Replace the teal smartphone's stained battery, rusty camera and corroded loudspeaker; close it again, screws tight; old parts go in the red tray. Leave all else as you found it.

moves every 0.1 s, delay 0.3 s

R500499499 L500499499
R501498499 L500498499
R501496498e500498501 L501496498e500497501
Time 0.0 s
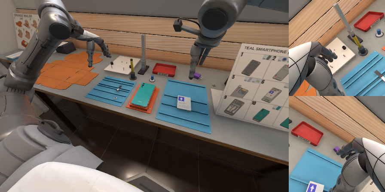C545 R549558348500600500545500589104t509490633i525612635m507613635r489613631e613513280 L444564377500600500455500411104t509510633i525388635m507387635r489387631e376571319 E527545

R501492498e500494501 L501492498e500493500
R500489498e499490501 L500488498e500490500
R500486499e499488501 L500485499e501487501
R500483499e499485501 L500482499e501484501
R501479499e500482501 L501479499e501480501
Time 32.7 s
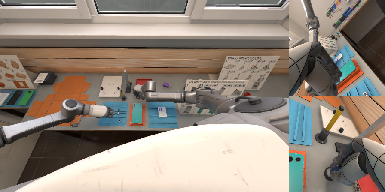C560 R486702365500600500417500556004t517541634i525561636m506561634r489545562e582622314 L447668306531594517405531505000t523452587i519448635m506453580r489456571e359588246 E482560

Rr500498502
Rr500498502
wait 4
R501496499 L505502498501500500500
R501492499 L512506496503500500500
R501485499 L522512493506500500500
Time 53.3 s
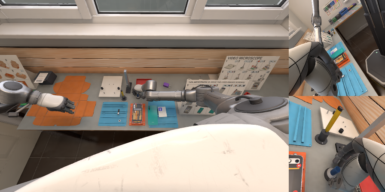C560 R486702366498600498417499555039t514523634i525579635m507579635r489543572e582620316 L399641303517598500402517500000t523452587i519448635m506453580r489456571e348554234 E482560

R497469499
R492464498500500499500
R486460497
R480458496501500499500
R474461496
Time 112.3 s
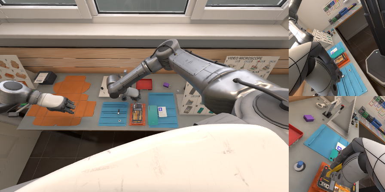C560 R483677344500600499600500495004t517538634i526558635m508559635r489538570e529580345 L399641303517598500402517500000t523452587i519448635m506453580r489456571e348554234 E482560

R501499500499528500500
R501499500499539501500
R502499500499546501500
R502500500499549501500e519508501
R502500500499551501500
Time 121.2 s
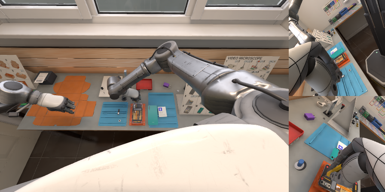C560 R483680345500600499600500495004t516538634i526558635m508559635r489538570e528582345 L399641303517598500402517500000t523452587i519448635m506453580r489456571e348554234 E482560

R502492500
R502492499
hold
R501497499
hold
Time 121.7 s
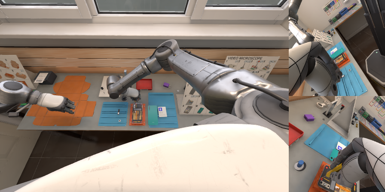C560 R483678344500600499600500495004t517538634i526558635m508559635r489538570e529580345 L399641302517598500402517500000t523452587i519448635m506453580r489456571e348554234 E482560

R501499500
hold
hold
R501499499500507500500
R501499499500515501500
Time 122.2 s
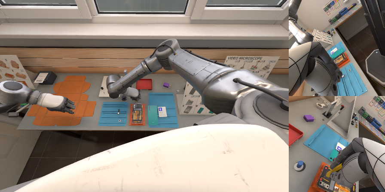C560 R483677344500600499600500495004t517538634i526558635m508559635r489538570e529580345 L399641303517598500402517500000t523452587i519448635m506453580r489456571e348554234 E482560

R502500499500528501500
R502500500500539501500
R501499500500546501500
R502499500500550501500e521508501
R502499499500551501500
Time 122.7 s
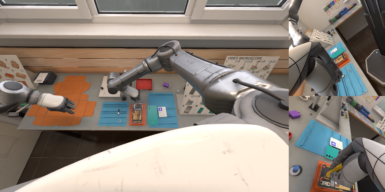C560 R483677345499600500591501459004t517538634i526558635m508559635r489538570e532583345 L399641303517598500402517500000t523452587i519448635m506453580r489456571e348554234 E482560

R502499499500552501500e531505503
R501499500500552501500
R501499500500552501500
R502499499500551501500
R502499499500551501500e547503497
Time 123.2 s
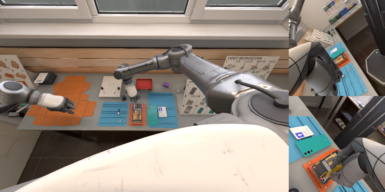C560 R483677344499600502531502405004t517538634i526558635m508559635r489538570e543585346 L399641302517598500402517500000t523452587i519448635m506453580r489456571e348554234 E482560

R501499500500552501500
R501499500501552501500
R502500500501552501500
R502500499501551502500
R501499498501550502500
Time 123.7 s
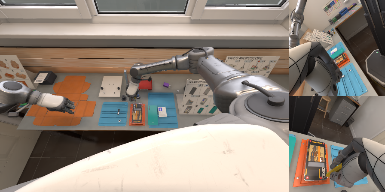C560 R482677345502600503435504424004t517538634i526558635m508559635r489538570e571587344 L399640302517598500402517499000t523452587i519448635m506453580r489456571e348554234 E482560

R500498496501549502500e535548458
R500499497501547502500
R500500498502545502500
R501499500502535501500
R501499500502523501500
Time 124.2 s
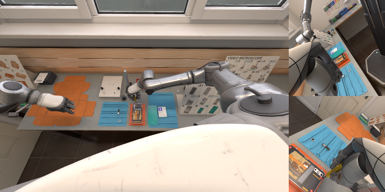C560 R482677345504600500400504503004t517538634i526558635m508559635r489538570e589604329 L399640302517598500402517500000t523452587i519448635m506453580r489456571e347554234 E482560

R501500500502511500500
R500500499
hold
hold
R502499497503500503500
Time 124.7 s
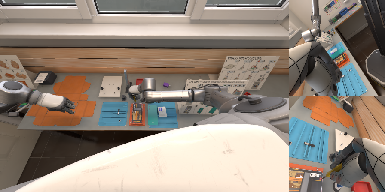C560 R482677345503600500408503539004t517538634i526558635m508559635r489538570e589617316 L399641303517598500402517500000t523452587i519448635m506453580r489456571e348554234 E482560

R503500495505500505500
R503501496504500504500
R502503498
R501504500
R501505499
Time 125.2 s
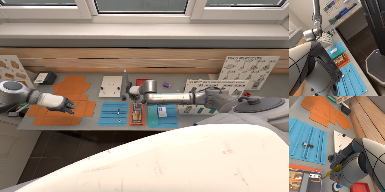C560 R482677344498600505408497539004t517538634i526558635m508559635r489538570e592620312 L399640303517598500402517500000t523452587i519448635m506453580r489456571e347554234 E482560

hold
hold
hold
R501500500
R501501500
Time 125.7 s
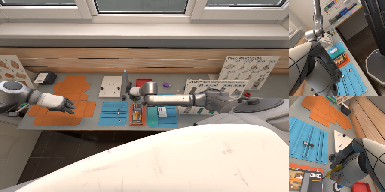C560 R482679344498600505408496539004t517538634i526558635m508559635r489538570e592620311 L399641303517598500402517500000t523452587i519448635m506453580r489456571e348554234 E482560

R501502500
R501503499
R501503499
hold
R502502499500494500500
R502502499500484500500
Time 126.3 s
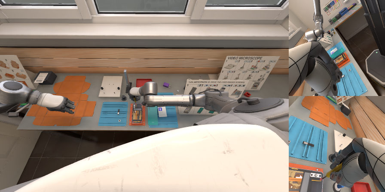C560 R482680345498600505408496539004t517538634i526558635m508559635r489538570e591621311 L399641303517598500402517500000t523452587i519448635m506453580r489456571e348554234 E482560

R501502499499472500500
R501502499499461500500
R503501501499458500500
R504501502499461500500
R504500502499467500500
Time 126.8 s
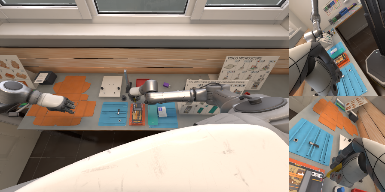C560 R481680344497600505401496511004t517538634i526558635m508559635r489538570e591606326 L399641303517598500402517500000t523452587i519448635m506453580r489456571e347554235 E482560

R504500502499472499500
R503501500499472499500
R502500498499468499500
R502500499499462499500
R500500499499454499500
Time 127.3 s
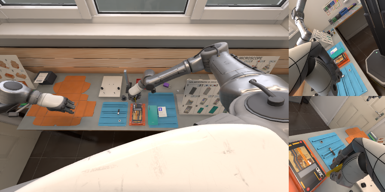C560 R482680345495600503413497451004t517538633i526558635m508559635r489538570e575579347 L399641303517598500402517500000t523452587i519448635m506453580r489456571e348554234 E482560

R500500499499449498500
R499501499500447498500
R500501499501447498500
R501500499501446498500
R501500499501446498500
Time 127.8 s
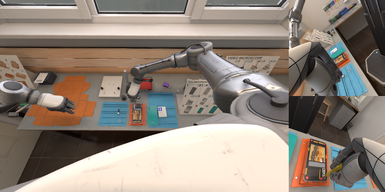C560 R482680344495600499472497404004t517538634i526558635m508559635r489538570e556584347 L399640303517598500402517500000t523452587i519448635m506453580r489456571e347554234 E482560

R501501499502446498500
R501501499502447499500
R501501499502447499500
R501501500502452499500
R501500500502462500500
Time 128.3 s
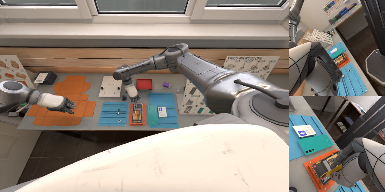C560 R483680344498600497562499422004t517538634i526558635m508559635r489538570e534584345 L399641303517598500402517500000t523452587i519448635m506453580r489456571e348554234 E482560

R501500499501476500500
R501501499500489500500
hold
hold
R501497500
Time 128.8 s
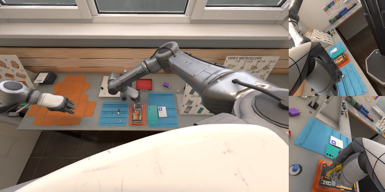C560 R483680344500600498597499476004t517538634i526558635m508559635r489538570e529582345 L399641303517598500402517500000t523452587i519448635m506453580r489456571e348554234 E482560

R501494500
R501492500
R501492499
R501494499
hold
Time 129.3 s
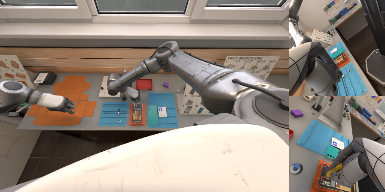C560 R483679344500600498597499477004t517538634i526558635m508559635r489538570e529581345 L399641303517598500402517500000t523452587i519448635m506453580r489456571e348554234 E482560

hold
hold
R502499499500507500500
R502499499500517500500
R502500500500530500500
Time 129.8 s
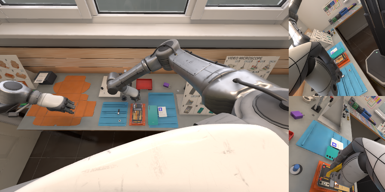C560 R483677344500600498597500477004t517538634i526558635m508559635r489538570e529580345 L399640303517598500402517500000t523452587i519448635m506453580r489456571e348554234 E482560

R501500500500542501500
R502499500499550501500e521507502
R502499500499553501500
R502499500499554501500
R502499499499554501500e543507502
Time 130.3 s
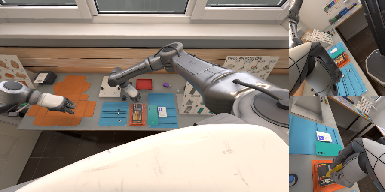C560 R483677344499600499568500427004t517538634i526558635m508559635r489538570e536584346 L399641303517598500402517500000t523452587i519448635m506453580r489456571e348554234 E482560

R502499499499555501500
R502499500499555502500e551504498
R502499500500554502500
R501499500500554502500
R501499499501553501500
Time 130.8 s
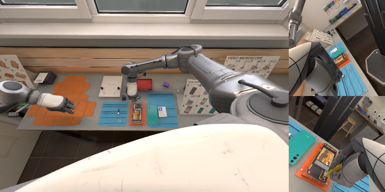C560 R482677344498600500477499403004t517538634i526558635m508559635r489538570e559586346 L399640302517598500402517500000t523452587i519448635m506453580r489456571e348554234 E482560

R502499499501551501500
R501499498501549502500e543526474
R500498497500547503500
R500499497501547503500e531563445
R500499498502548502500
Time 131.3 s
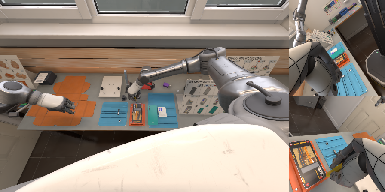C560 R482677345500600502408501461004t517538634i526558635m508559635r489538570e583590340 L399641302518598500402518500000t523452587i519448635m506453580r489456571e348554234 E482560

R501500499502542501500
R501499500502530501500
R500499500502517500500
R500499499502507500500
hold
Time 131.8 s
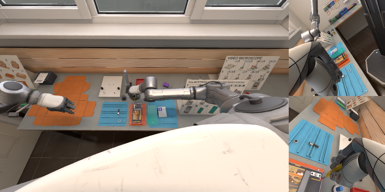C560 R482677345500600502406499534004t517538634i526558635m508559635r489538570e591618315 L399641303517598500402517500000t523452587i519448635m506453580r489456571e347554235 E482560

R501499499
hold
hold
hold
R500500499
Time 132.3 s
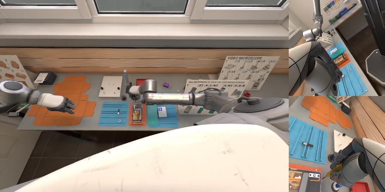C560 R482677345500600504408499539004t517538634i526558635m508559635r489538570e590620311 L399641303517598500402517500000t523452587i519448635m506453580r489456571e347554234 E482560

R500500499
hold
R501499499
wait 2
R502499498500500502500
R502499497501500503500
R502501498
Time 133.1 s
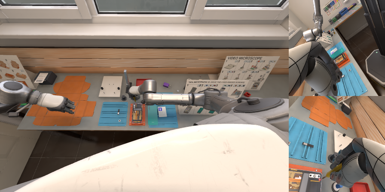C560 R482677345500600504408499539004t517538634i526558635m508559635r489538570e590621311 L399641303517598500402517500000t523452587i519448635m506453580r489456571e347554234 E482560

R502503499
R501504500
R501504500
hold
hold
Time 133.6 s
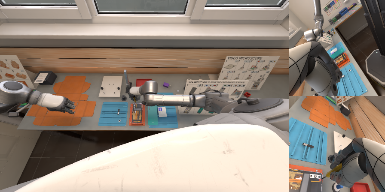C560 R482678344498600505408496539004t517538634i526558635m508559635r489538570e591621310 L399641303517598500402517500000t523452587i519448635m506453580r489456571e347554234 E482560

hold
hold
hold
R502499500
hold
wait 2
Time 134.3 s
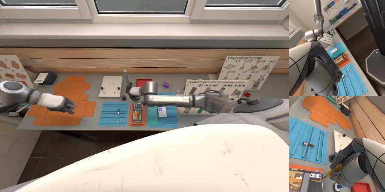C560 R482679345498600505408496539004t517538634i526558635m508559635r489538570e591622309 L399641303517598500402517500000t523452587i519448635m506453580r489456571e348554234 E482560

R501500499
R501501499
R501502499
R501504499
R501504499
R501504499
R502503499500494500500
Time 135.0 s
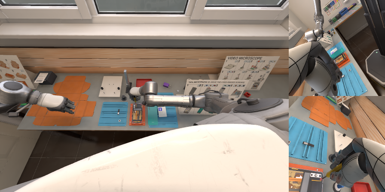C560 R482680345498600505408496539004t517538634i526558635m508559635r489538570e591622309 L399641303517598500402517500000t523452587i519448635m506453580r489456571e348554234 E482560

R502502499500484500500
R502502499500473500500
R502502500499462500500
R503502501499459500500
R504501502499463500500
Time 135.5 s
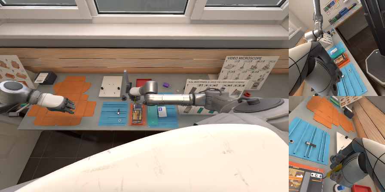C560 R482680345497600505403496525004t517538633i526558635m508558635r489538570e592615318 L399641303517598500402517500000t523452587i519448635m506453580r489456571e347554235 E482560

R504501501499467499500
R503501500499470499500
R503500500499470499500
R502500499498467499500
R501501499498461499500
